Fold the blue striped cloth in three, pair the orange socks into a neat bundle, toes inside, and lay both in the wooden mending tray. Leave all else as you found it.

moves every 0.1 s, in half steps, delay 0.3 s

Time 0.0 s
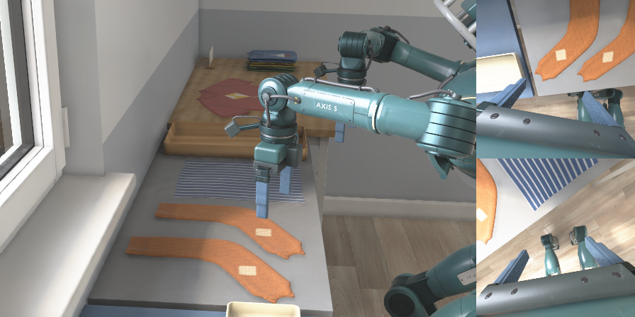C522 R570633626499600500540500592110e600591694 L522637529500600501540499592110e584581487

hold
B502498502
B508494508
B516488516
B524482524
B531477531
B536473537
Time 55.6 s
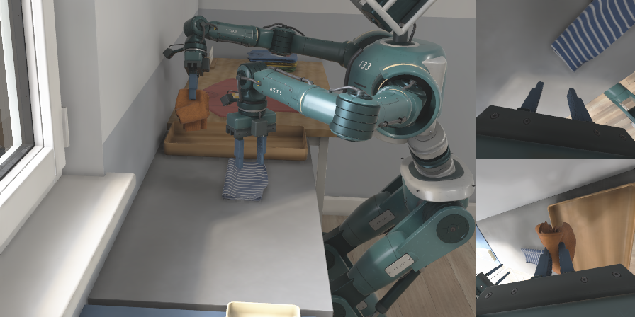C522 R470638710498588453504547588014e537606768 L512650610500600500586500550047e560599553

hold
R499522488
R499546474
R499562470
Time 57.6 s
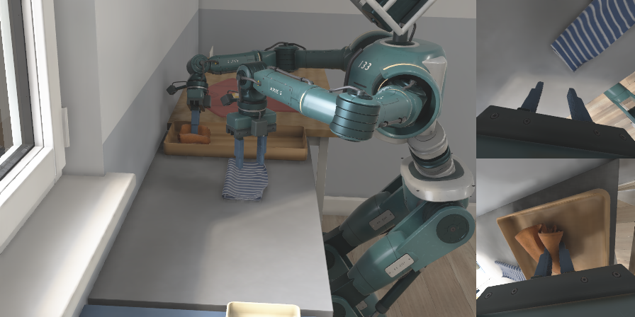C522 R471670724498588452504548588014e543621776 L512650610500600500586500550047e560599553

R500502500502500498536 L500500500500500500503
R502502502504500498500 L498500502
R502498504506500501500 L498502502500502500500
R499494506 L498502502
R499492506504500500500 L498502502500502500500
R499492506506500499500 L498502504500504500500
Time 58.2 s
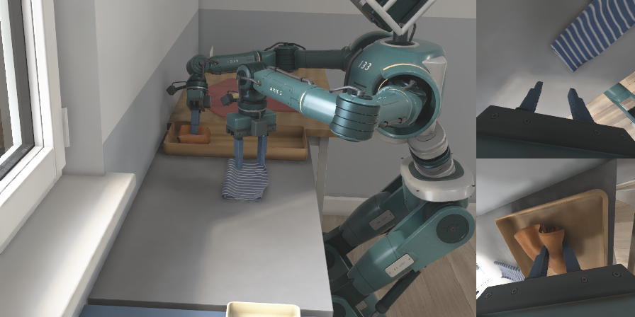C522 R471670724498589454504546589036e543621776 L511650611500600500587500550050e560599553

R501486508508500499500 L498502504500504500500
R500472516516498500500 L493504507500508500500
R499454524524500499500 L491508513500514498500
R502434516530502497500 L486514521500522498500
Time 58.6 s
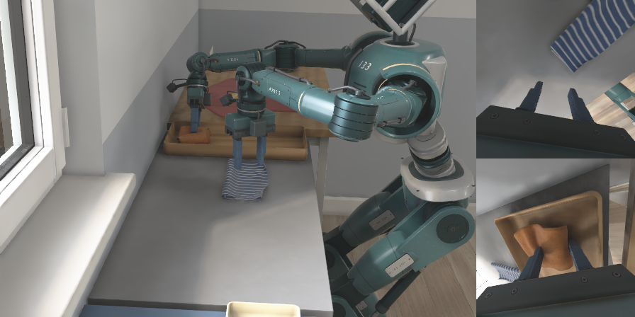C522 R471668726498591458505542591050e542619776 L511650611500600500588500548050e559599553

R506424501533506495500 L479518526500526498500
R522440466529532491500 L477520528500528498500
R539464434521558488500e490460477 L479520528500530498500
R547484418513570487500 L481516526500526498500
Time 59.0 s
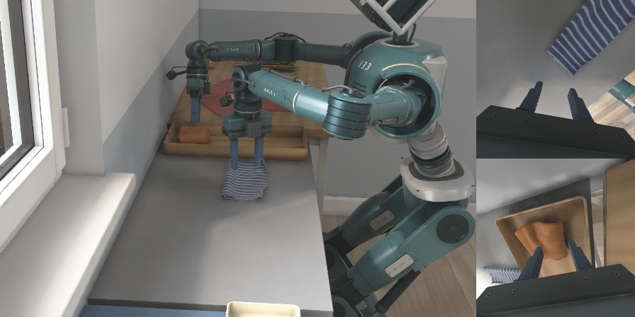C522 R471657729499597476506524597050e540609773 L508653615501600500593499536050e554599557

R549496415509574489500 L482514522502522498500
R551506413507576489500 L484514520502520498500
R552510411507576491500 L488512519500518498500
R551518413509576493500 L488510515500516500500
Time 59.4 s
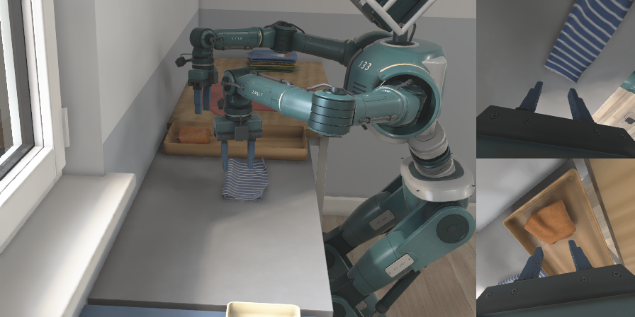C522 R480650715501600490548508587050e537602767 L504657621503600499599497516050e548600562

R551524415509576493500 L489508511500512500500
R549526417509574495500 L491506511500510498500
R547528420509570495500 L493506511502510498500
R539522436506556497500e489494453 L495506508502508500500
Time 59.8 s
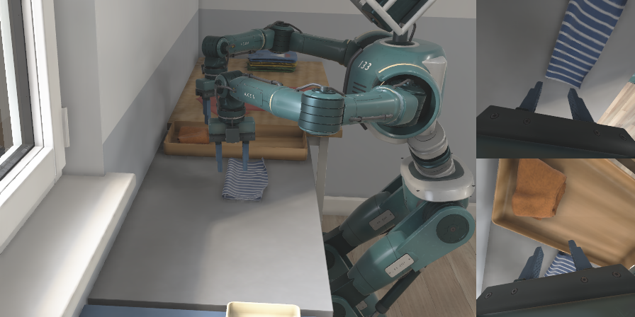C522 R491653696503600496588499547050e533602758 L501659624504600499600496503050e544601565

R527516453504540498500e494494465 L495504506500506500500
R515508475502522500500
hold
hold
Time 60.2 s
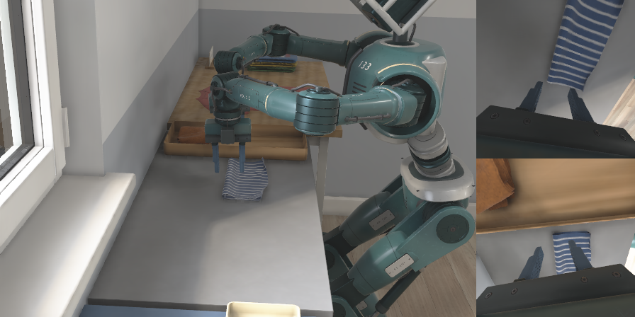C522 R501658680505600500600495502050e531601747 L499660626505600500600495496050e542601567

hold
R500528500500502500500 L498530502e498502502
R500556502 L498558502500502500500
R500564502 L498562502
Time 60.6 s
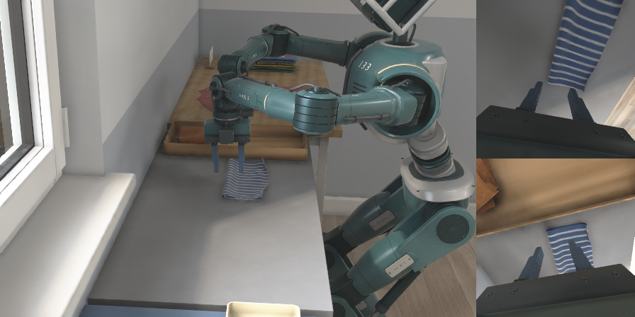C522 R502659678505600500600495495050e530601746 L499661626505600500600495495050e542601567

R500554502 L498554502
R500544502 L498544502
R500536502 L498536502
R500520500500502500500 L500520500
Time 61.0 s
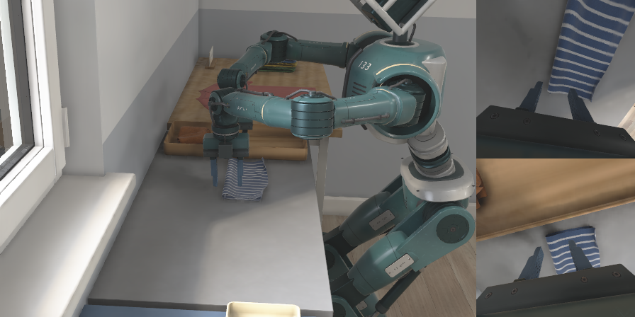C522 R502672679505600500600495494050e530607746 L499673627506600499600494494050e541605568

L500506500
hold
hold
R506506499499500494460 L506506499500500496460
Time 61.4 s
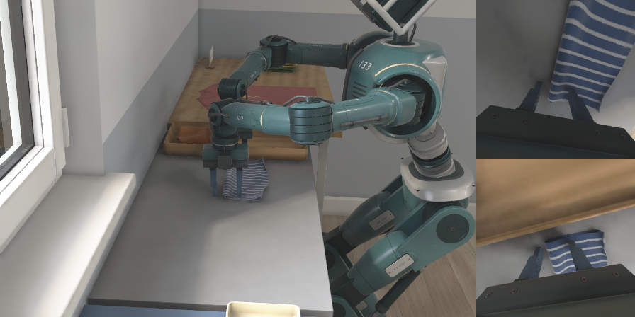C522 R502676679505600500600495493050e530610746 L499677627505600499600495494050e540607569

R514506499499500490460 L512506499501500492460
R520506498499498486460 L518506498499502488460
R524506499500498484461 L522506498500502484460
R524506499500500482500 L524506499498500482500
R522506498498500480500 L522506498498500480500
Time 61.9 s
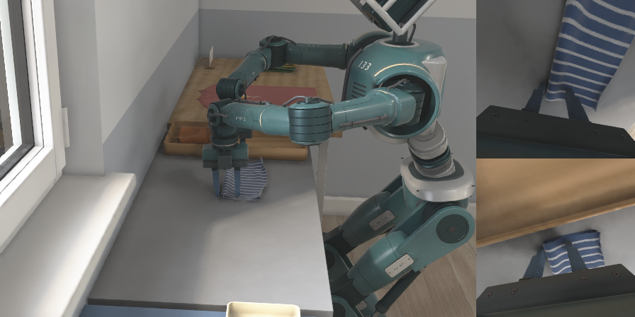C522 R503675679509600499599491494030e530610746 L500677627509600499599491494030e540607569

R518506498498498482500 L518506498500500482500
R512506499499500486500 L512506499499500486500
hold
hold
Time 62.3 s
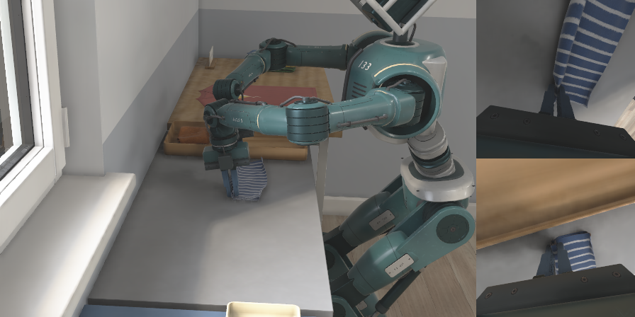C522 R506675678521598498598479494008e530612745 L503677627521598499598479494006e539608571

R512476499500498496500 L514476497500498498500
R514444499500496496500 L520442498500496498500e514470485
R510416503500494500500 L520416500500494500500e516458486
R507408509500490500500 L525406507500492498500e515460488
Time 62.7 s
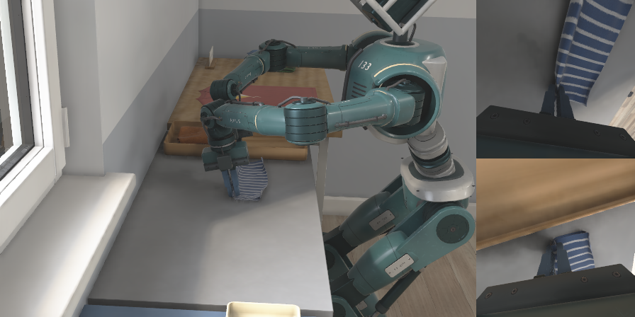C522 R508674678524597498597476494007e530612745 L505675627524597499597476494005e539608570

R495412526500478500500 L536412526500480498500e511462495
R483422545500466498500 L545422551500466500500
R471440561500456498500 L553438574500456500500
R465458567500450500500e508466517 L553456586500450498500
